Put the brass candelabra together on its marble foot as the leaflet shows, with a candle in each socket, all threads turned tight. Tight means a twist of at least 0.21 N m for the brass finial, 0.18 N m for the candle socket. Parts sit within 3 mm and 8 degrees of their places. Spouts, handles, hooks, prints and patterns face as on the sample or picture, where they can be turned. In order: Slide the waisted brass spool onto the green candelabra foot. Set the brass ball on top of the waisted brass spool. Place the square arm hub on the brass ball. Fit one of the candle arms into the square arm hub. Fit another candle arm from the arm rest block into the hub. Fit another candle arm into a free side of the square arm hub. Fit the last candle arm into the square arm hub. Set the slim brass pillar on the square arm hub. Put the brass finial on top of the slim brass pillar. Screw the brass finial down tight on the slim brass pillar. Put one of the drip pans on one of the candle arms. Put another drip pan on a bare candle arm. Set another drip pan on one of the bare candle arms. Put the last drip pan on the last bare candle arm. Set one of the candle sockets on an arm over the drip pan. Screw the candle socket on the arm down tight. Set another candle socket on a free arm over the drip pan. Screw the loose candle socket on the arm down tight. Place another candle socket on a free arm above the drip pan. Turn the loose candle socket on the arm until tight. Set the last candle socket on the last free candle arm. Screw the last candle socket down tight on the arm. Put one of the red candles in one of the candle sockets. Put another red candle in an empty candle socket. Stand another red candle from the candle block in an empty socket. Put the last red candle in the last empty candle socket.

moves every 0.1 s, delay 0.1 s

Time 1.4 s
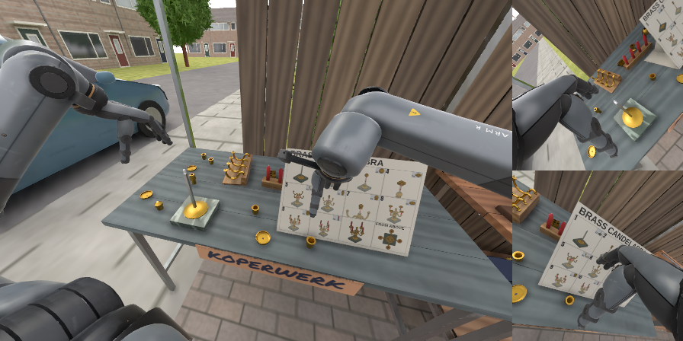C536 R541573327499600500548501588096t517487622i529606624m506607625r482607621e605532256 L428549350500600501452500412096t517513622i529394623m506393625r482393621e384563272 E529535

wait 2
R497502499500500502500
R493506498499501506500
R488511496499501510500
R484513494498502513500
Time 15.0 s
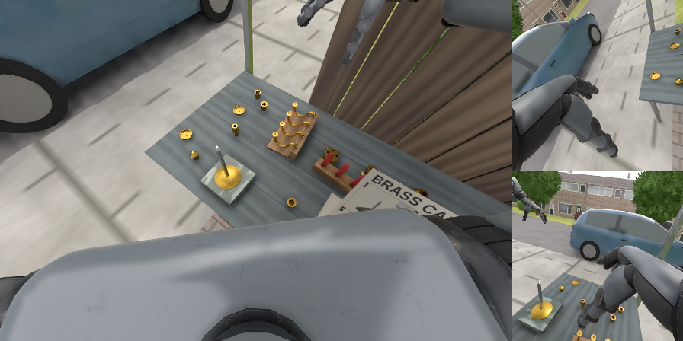C565 R536543346447581475424468557096t517487622i529606623m506607625r482607621e618512267 L368539292499600500513500401096t517513622i529394623m506393625r482393621e379553203 E492565

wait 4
Rr501490501
Rr504458495
Rr505437468
Rr504448449
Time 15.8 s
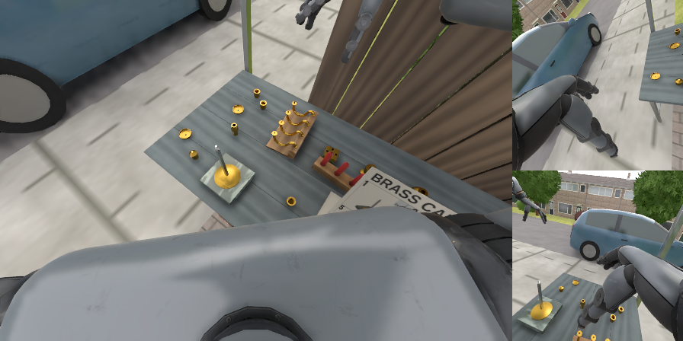C565 R536543347447581475424468557096t517487622i529606623m506607625r485578620e618512268 L368539291499600500513500401096t517513622i529394623m506393625r482393621e379553203 E492565

Rr501476454
hold
Rr500500492
hold
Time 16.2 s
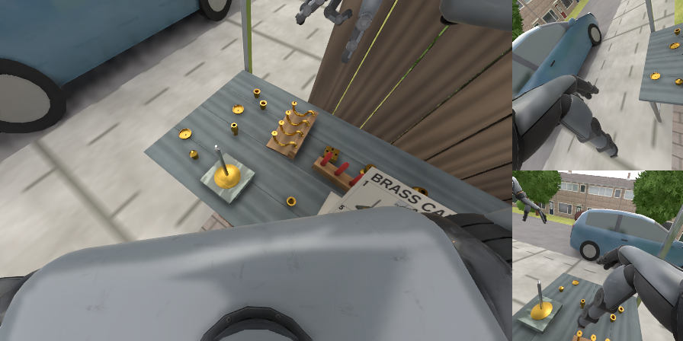C565 R536543347447581475424468557096t517487622i529606623m506607625r487540569e618512268 L368539291499600500513500401096t517513622i529394623m506393625r482393621e379553203 E492565

hold
Re499496499
Re497492499
Re496491499
Re496490498
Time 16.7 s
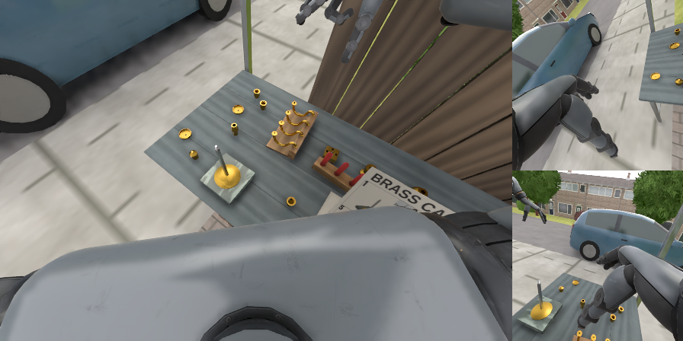C565 R536543347447581475424468557096t517487622i529606623m506607625r487540567e617511267 L368539291499600500513500401096t517513622i529394623m506393625r482393621e379553203 E492565

Re495488498
Re493486498
Re491483498
Re488479497
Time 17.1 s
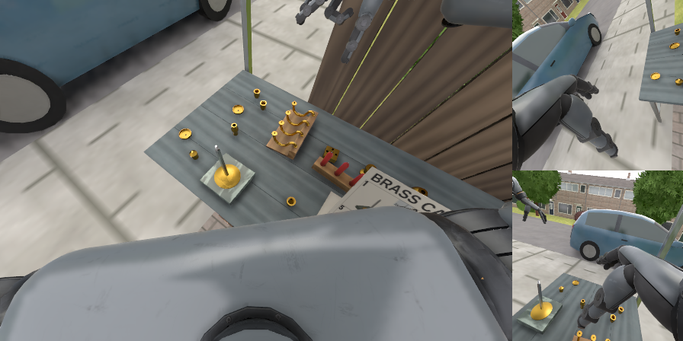C565 R536543346447581475424468557096t517487622i529606623m506607625r487540567e615506267 L368539291499600500513500401096t517513622i529394623m506393625r482393621e379553203 E492565

Re484476497
Re480474497
R500499499e476473498
Re473472499
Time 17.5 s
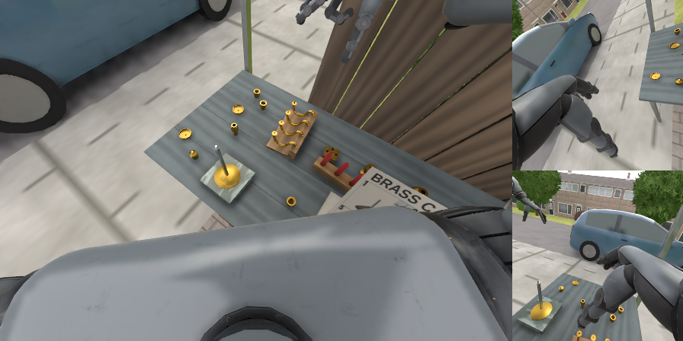C565 R536543347447581475424468557096t517487622i529606623m506607625r487540567e608496265 L368539291499600500513500401096t517513622i529394623m506393625r482393621e379553203 E492565

R500500500e470473500
Re477481501
hold
hold
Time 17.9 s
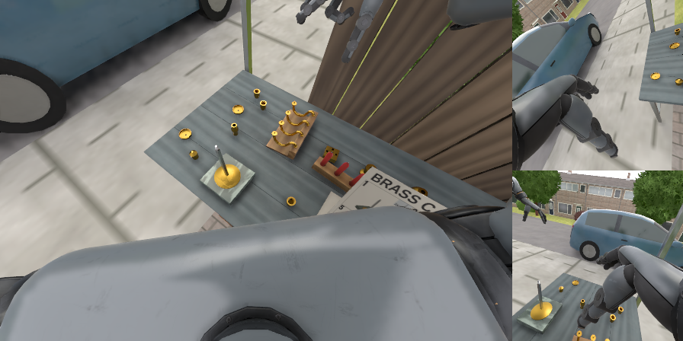C565 R536543347447581475424468557096t517487622i529606623m506607625r487540567e597486265 L368539291499600500513500401096t517513622i529394623m506393625r482393621e379553203 E492565

hold
hold
R511497495500505499500t500503501i500498501m500497500e509502484
R523495488499511499500t500508502i499492501m500492500e518505468
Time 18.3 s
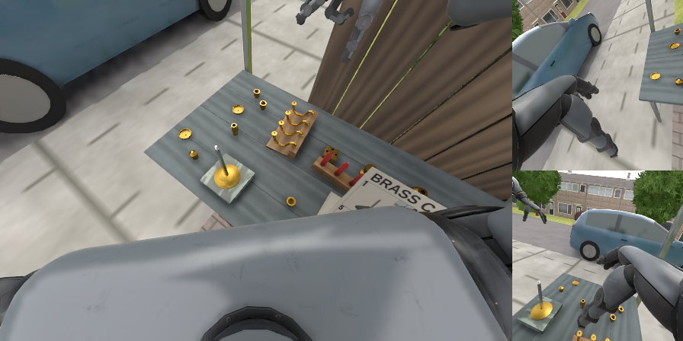C565 R536543346447581475424468557096t517487622i529606623m506607625r487540567e597485265 L368539291499600500513500401096t517513622i529394623m506393625r482393621e379553202 E492565

R537496481498514498500t500512502i499489501m500488500e519506458
R547500478497513497500t500511501i499488500m500488500e513505457
R551506479497510497500t500511500i499489500m500488500e509507464
R551512481496506497500t500509499i499488500m500488500e508509474
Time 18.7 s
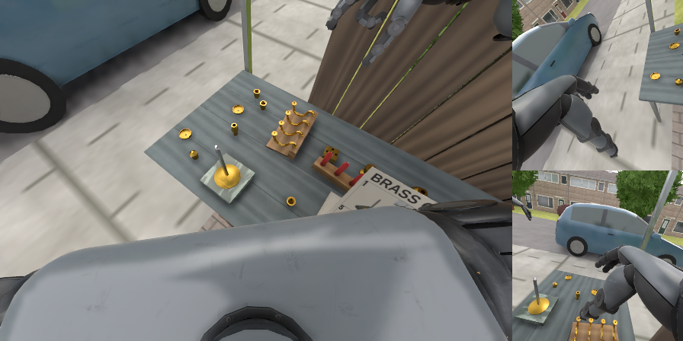C565 R550542340446582483435471570080t517499624i528594625m506595625r487540567e603488249 L368539291499600500513500401096t517513622i529394623m506393625r482393621e379553203 E492565

R550518483495501496500t500510500i500495500m500489500e511513485
R551522484495498496500t500504500i500495500m500495500e514516494
R550527485495495496500t500505500i500497500m500497500e513514503
R547531486495492495500i500498500r500501499
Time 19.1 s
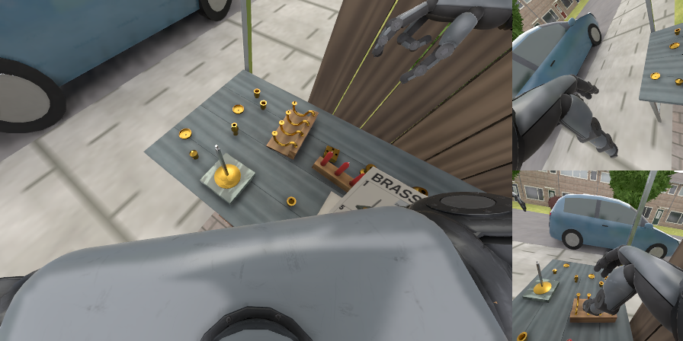C565 R571548332448583481437478575058t517509624i527584625m506583625r487540567e608493241 L368539291499600500513500401096t517513622i529394623m506393625r482393621e379552203 E492565

R543535488495490495500t500511499i500495500m500494499r500500498
R540539490495488496500t499500500i500499500m500499500r500500499
R537543491496486496500t500499500m500501500
R533546492496485495500r500500501
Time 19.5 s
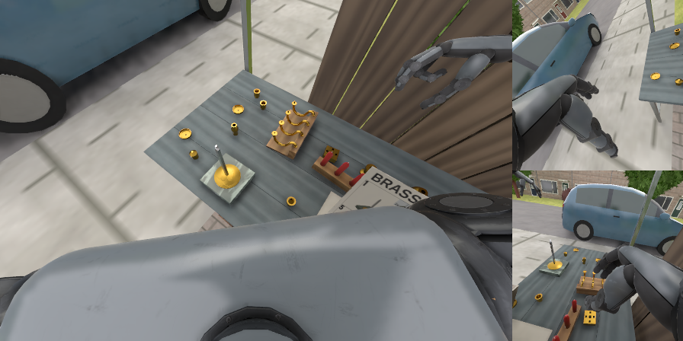C565 R590563327456584469427486566047t517516623i527580625m506579624r487540566e614498247 L368539291499600500513500401096t517513622i529394623m506393625r482393621e379552203 E492565

R528549494497483495500
R523551496497482496500
R517553498498482496500
R512555499498482496500
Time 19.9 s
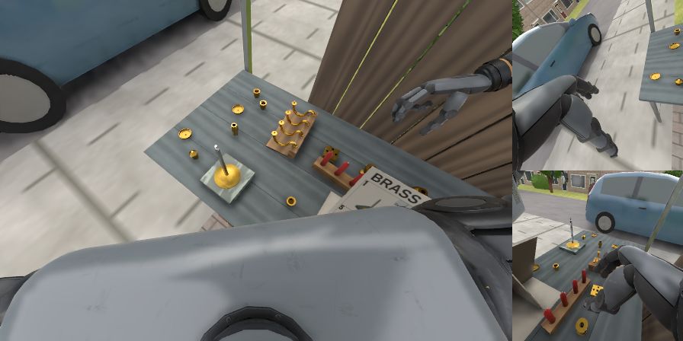C565 R603584323470585456412493547052t517513624i527581625m506581624r487540567e621513258 L368539291499600500513500401096t517513622i529394623m506393625r482393621e379553203 E492565

R507555501499481497500
R503555502499481497500
R499551503500483497500
R496546503500485498500
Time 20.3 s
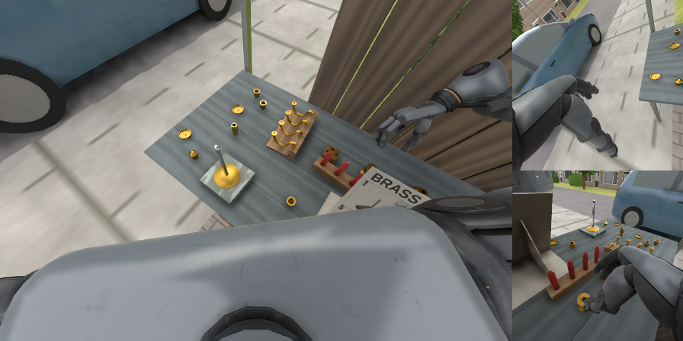C565 R607608323487585449402498522052t517512624i527581625m506581624r487540567e624535268 L368539291499600500513500401096t517513622i529394623m506393625r482393621e379552203 E492565

R496533502500489499500
R497520501500493499500
R498508501
R499502500
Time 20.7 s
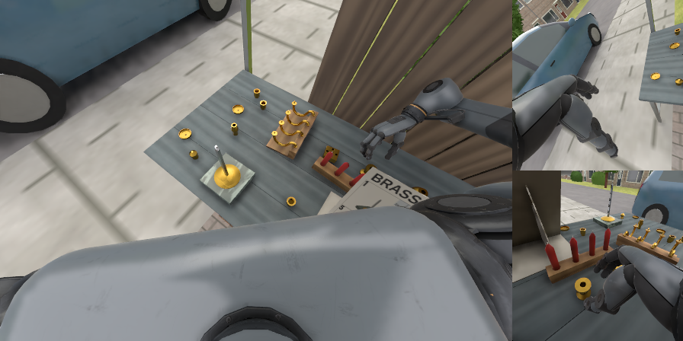C565 R606623324497585447400499505052t517512624i527581625m506581624r487540567e622547275 L368539291499600500513500401096t517513622i529394623m506393625r482393621e379552202 E492565

hold
hold
R497506494e501495499
R493513488500499501500e501495496
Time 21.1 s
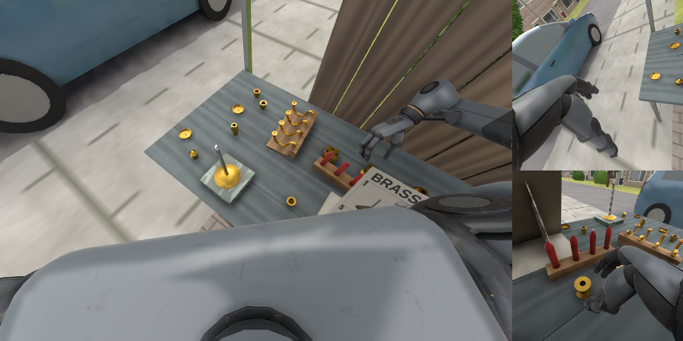C565 R606624324497585447400500505052t517512624i527581625m506581624r487540567e622547275 L368539291499600500513500401096t517513622i529394623m506393625r482393621e379552203 E492565

R494518485e502502495
R497521485
R499520487
R500516489
